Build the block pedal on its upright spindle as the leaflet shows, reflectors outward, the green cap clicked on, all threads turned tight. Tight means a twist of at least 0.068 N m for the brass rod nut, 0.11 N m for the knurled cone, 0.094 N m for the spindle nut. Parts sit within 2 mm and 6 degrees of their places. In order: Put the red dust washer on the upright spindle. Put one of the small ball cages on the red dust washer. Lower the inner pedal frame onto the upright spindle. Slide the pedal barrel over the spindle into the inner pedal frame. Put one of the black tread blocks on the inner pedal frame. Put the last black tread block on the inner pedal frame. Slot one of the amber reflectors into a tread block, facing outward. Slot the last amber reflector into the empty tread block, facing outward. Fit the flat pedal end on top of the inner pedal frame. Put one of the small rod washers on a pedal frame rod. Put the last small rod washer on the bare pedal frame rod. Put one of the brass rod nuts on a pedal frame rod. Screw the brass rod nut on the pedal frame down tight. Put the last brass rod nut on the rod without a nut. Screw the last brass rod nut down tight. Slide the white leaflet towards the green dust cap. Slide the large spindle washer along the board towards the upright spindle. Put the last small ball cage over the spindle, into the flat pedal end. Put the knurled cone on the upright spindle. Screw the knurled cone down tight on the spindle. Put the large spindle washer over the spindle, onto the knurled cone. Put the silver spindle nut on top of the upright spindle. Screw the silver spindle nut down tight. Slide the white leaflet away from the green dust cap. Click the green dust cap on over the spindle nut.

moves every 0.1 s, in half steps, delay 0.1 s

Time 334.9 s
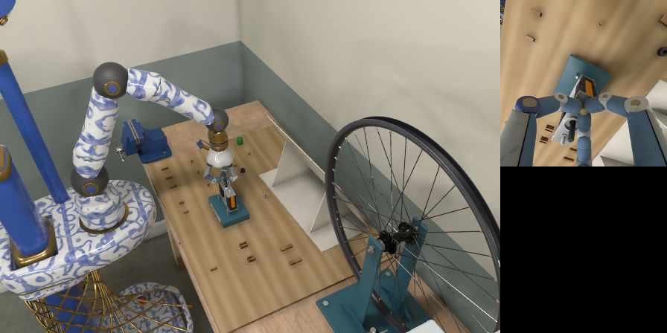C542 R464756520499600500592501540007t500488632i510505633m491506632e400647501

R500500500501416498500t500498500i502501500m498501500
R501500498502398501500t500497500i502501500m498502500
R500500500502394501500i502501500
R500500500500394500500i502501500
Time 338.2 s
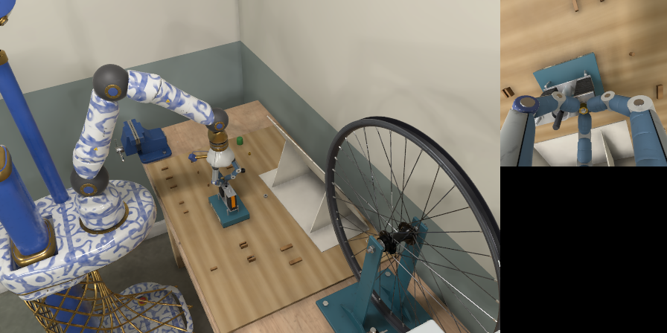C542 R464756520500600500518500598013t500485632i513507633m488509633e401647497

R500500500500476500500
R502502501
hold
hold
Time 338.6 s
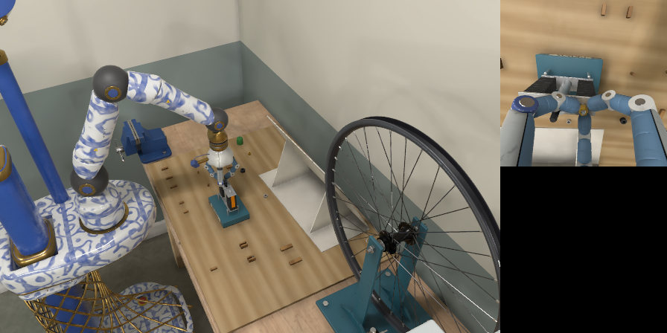C542 R463756520500600500499500600014t500486631i514506633m487509633e401647497

R503502499500504500500t500501501i497500500m502498500
R503502499500506500500t500504501i495499500m504496500
R502502501500508500500i495498500
R502502501500514500500t500503501i495498500m504497500
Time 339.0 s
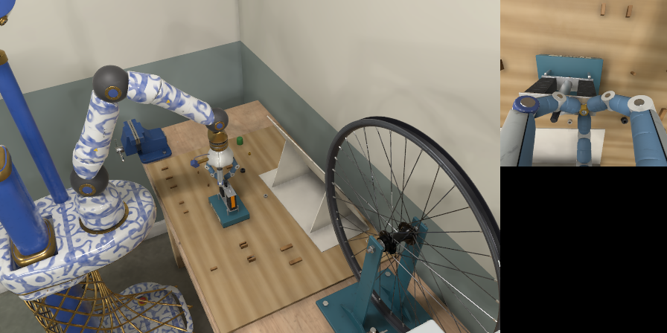C542 R463756520500600500501500600009t500488632i511506633m489507633e401647497

R502502501500548500500t500499500i498499499m502499499
R500502500500584500500t500501498i496498496m504497496
R500502500500602500500t500504496i493497494m506495494
R500502500500604500500
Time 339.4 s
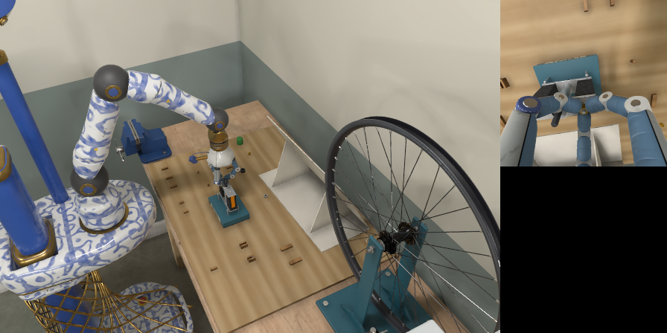C542 R464756520499600500541500591007t500488632i510505633m491506632e401647499

R500500500498604499500
R501500498498598499500
R500500500500562500500
hold
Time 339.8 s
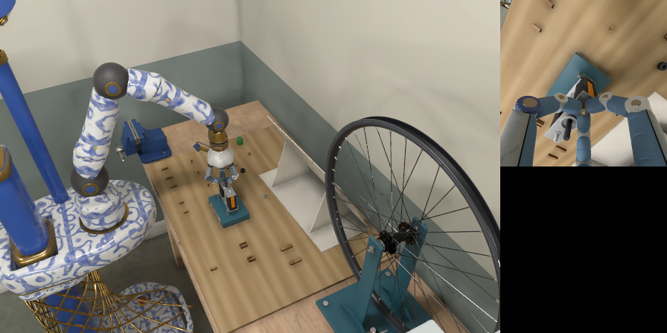C542 R464756520499600500588501547006t500489631i510505632m490506632e400647501

R501500498500504500500t500504498i494498497m505496497
Ri493497496
R500500500m505495496
Rt500505497i493497495
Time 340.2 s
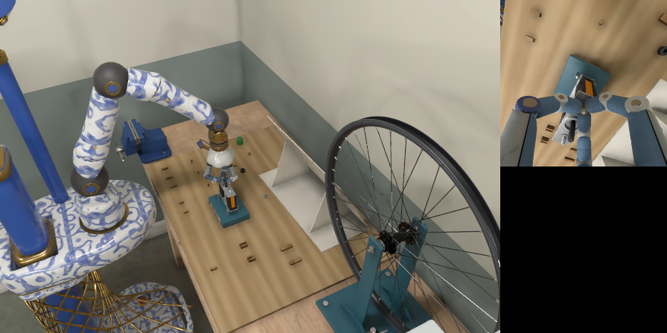C542 R464756520499600500593501538006t500489632i510505632m491506632e400647501

hold
hold
hold
R500500500500496500500t500503498i495498497m504497497
R498500499500486500500t500501499i498499499m501499499
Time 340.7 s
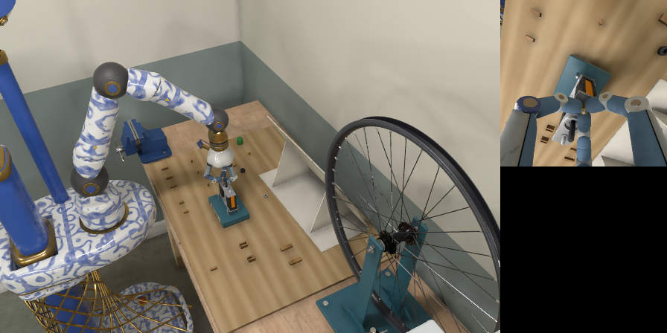C542 R464756520500600500592501538006t500489632i510505632m491506632e400647501

R498500499502452501500t500499500i501500500m499500500
R500500500502418501500t500498500i502501500m499501500
R500500500502398501500t500498500i502501500m499502500
R500500500500394500500t500498500i502501500m498502500
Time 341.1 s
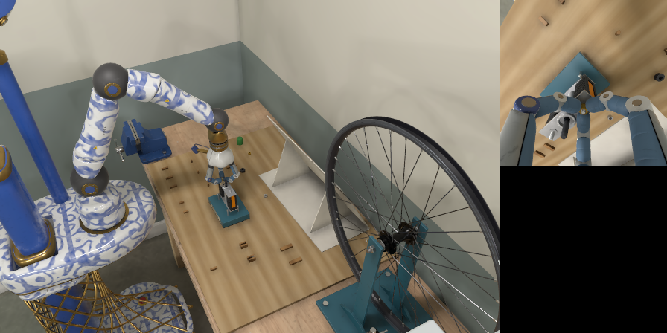C542 R463756520499600500569500573009t500487632i511506633m489506632e400647500

R500500500500394500500t500498500i502501500
R500500500502402501500
R500500500502436501500t500500499
R500500500500476500500t500501500
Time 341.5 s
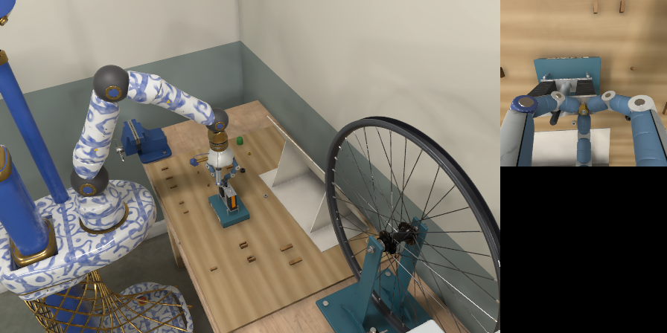C542 R463756520499600500503500600013t500485631i513507633m488508632e401647497

R502500501500496500500
Rt500500501
hold
Rt500501501i497499500m502498500
R501502498500502500500t500503501i495498500m504497500
R501502498500506500500t500504501
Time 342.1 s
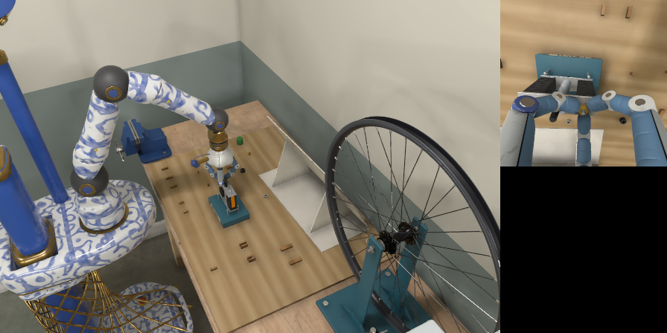C542 R463756520499600500499500600013t500486631i513507633m488508633e401647497

R500502500500508500500t500504501i495498500m500499500
R500502500500514500500t500501499i496498497m504497497
R500502500500546500500t500506495i489494491m511493491
R500502500500582500500t500511490i484490484m518489484
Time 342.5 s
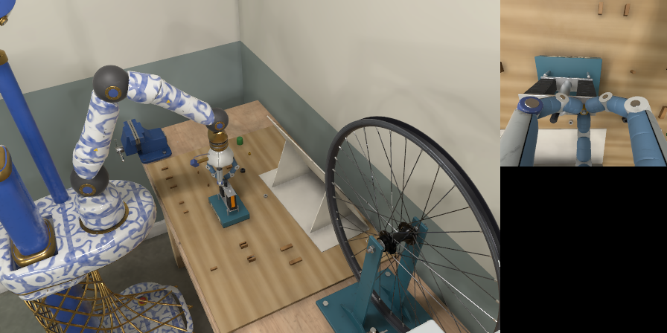C542 R463756520499600500505500600007t500490633i510506633m489507633e401647497

R500500500498600499500t500512490i482490483m518489483
R501500498498604499500m518489484
R500500500500604500500
R500500500500596500500
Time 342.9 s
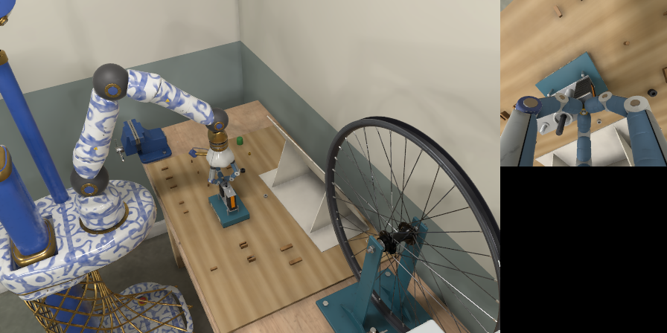C542 R463756520500600500565500576006t500489632i510505633m490506632e400647499

R500500500500562500500
hold
hold
hold
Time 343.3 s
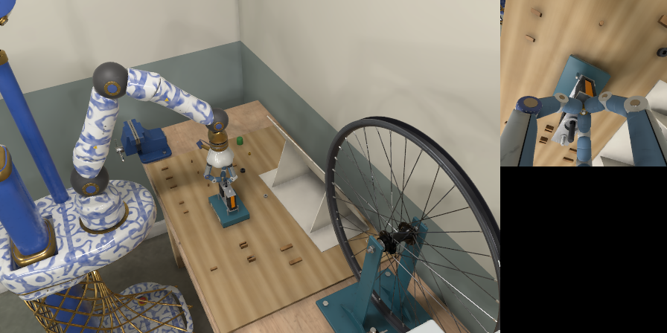C542 R463756520500600500592500539006t500489632i510504633m491506632e400647501

R501498498500498500500t500507496i490495493m509494493
R501496498500488500500t500499500i499500500m501500500
R501496498500454500500i501500500m499500500
R500496500500416500500t500498500i502501500m499501500
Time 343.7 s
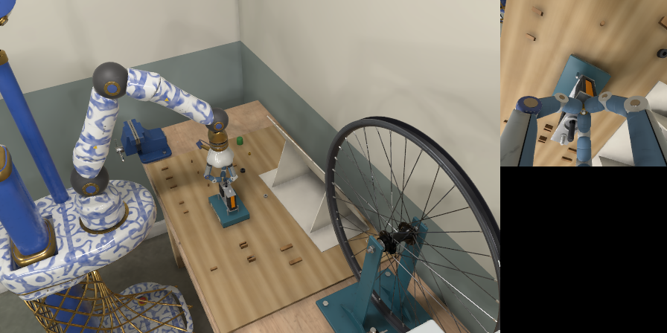C542 R464756520500600500591500542006t500489632i510505633m491506633e400647501

R500498500500398500500t500498500i502501500m498502500
R500500500502394501500t500498499i502501499m498502499
R500500500502394501500t500498499i502501499
R500500500500402500500
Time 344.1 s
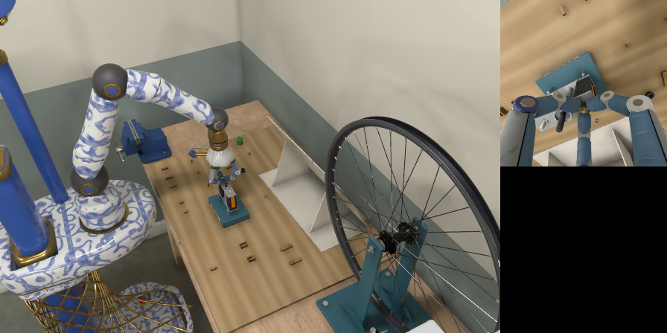C542 R463756520500600500544500590012t500486632i512506633m489508633e400647498

R500500500500438500500t500499500i501501500m499500500
R500500500500476500500t500500501
Rt500500501
R500500500500500500500
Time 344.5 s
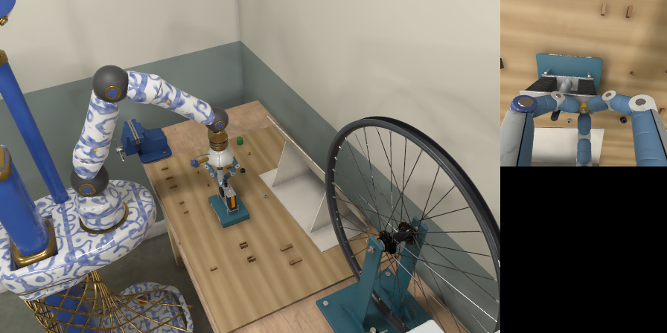C542 R464756520500600500499500600014t500485631i514507632m487508632e401647497

hold
R500500500t500502501i497499500m501498500
R500500500500504500500t500504501i496498501m503497501
R500500500500506500500i496498500
R500500500500506500500t500505500i495498500m504498500
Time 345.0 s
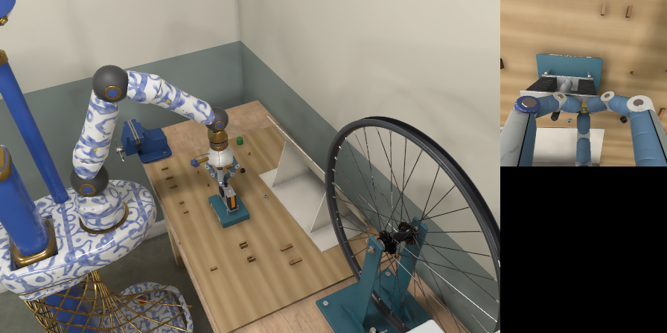C542 R464756520500600500501500600008t500488633i511506633m489506633e401647497

R500500500500510500500t500500499i499500500
R500500500500528500500t500505496i492496494m507496494
R500500500500548500500t500510492i486492487m514492488
R500500500500556500500t500513491i482490484m517490485
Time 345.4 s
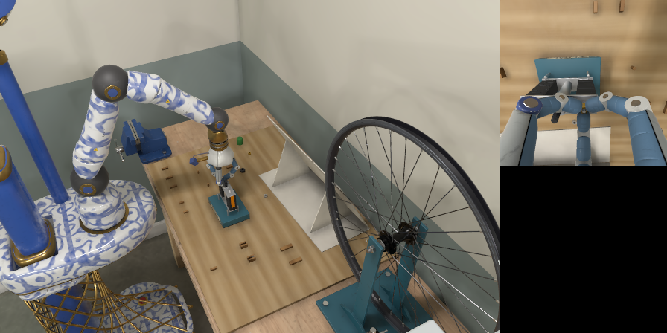C542 R464756520500600500520500598005t500490632i509505632m491505632e401647497

R500498500500560500500t500513490i482490484m517490484
R500498500500574500500
R500498500498588499500
R500498500498596499500
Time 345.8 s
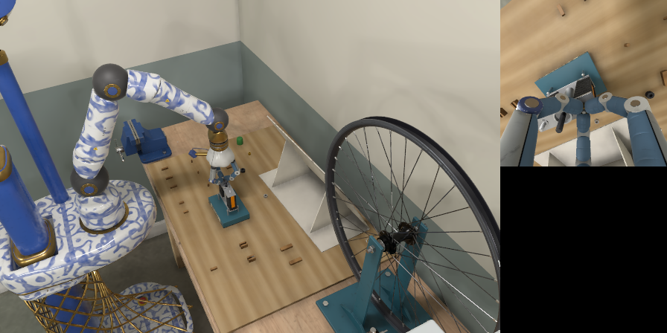C542 R464756520500600500567500574005t500490632i509505632m491505632e400647499

R500498500500590500500
R500498500500558500500
hold
Rt500511492i484490487m516491487
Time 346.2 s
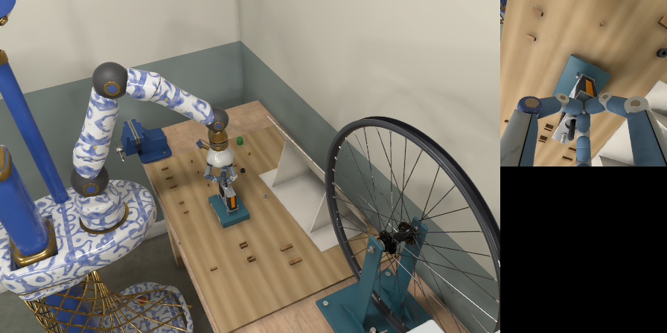C542 R464756520499600500592500539005t500490632i509505632m491505632e399647501

R500500500500500500500t500508494i488492490m513493490
hold
Rt500507496i490494493m510495493
R500498500500496500500t500502499i496498498m504498498
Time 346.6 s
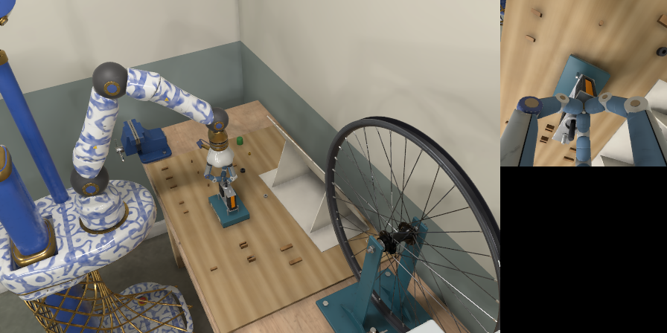C542 R464756520499600500592500539005t500490632i509505632m491505632e400647501

R500498500500488500500t500499500i500501500m499500500
R500500500500452500500t500499500i501501500m499501500
R500500500500416500500t500498499i502501499m499501499
R500500500500398500500t500498499i502501499m498501499
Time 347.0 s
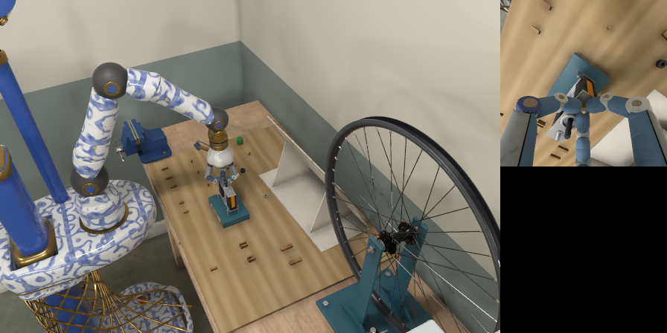C542 R464756520500600500575500567009t500488632i511507633m489506633e400647500

R500500500502396501500t500497499i503501499m498502499
R501500498502394501500
R501500498500400500500t500499500i501500500m499501500
R498500499500436500500t500499501m500500501
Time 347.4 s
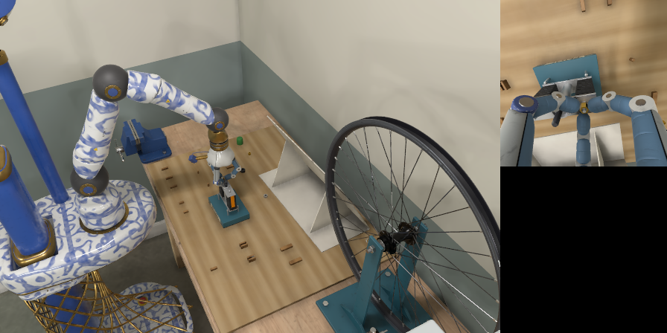C542 R464756520500600500509500600014t500485631i513508632m487507632e401647497

Ri500500501m500500501
hold
hold
R502500501500504500500t500504501i496498500m504498500
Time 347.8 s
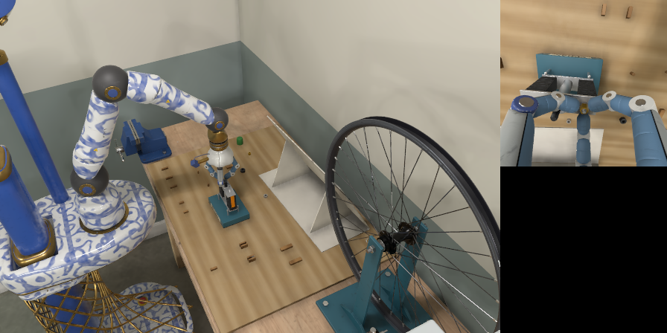C542 R463756520500600500499500600014t500485632i513508633m487507633e401647497

R502500501500506500500
R500500500500506500500t500504501i496497500m504498500
R500500500500514500500t500505500i500499500m504497500
R500500500500546500500t500502498i496497497m504498497
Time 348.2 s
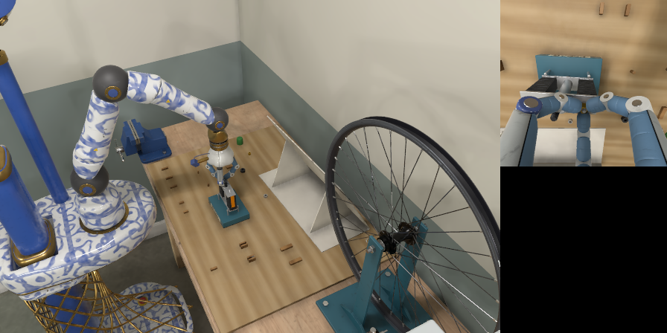C542 R463756520500600500503500600008t500489633i511506633m490506633e401647497

R500500500500582500500t500507493i488494490m511494490
R500500500498600499500t500511490i482491485m516490485
R500498500498604499500t500513490i481491484m516489484
R500498500500604500500
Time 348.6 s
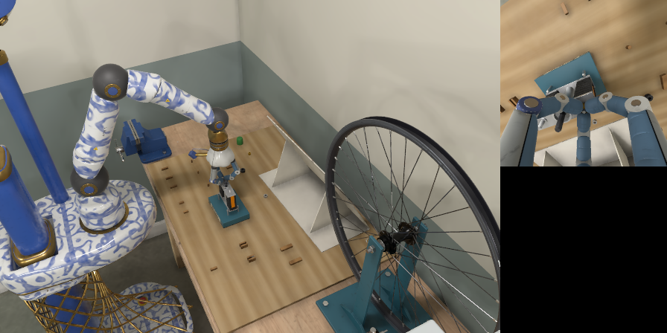C542 R464756520500600500558501582005t500490632i510505632m491505632e400647499

R500498500500596500500m517490485
R500498500500562500500
hold
Rt500511492i484492487m515491487
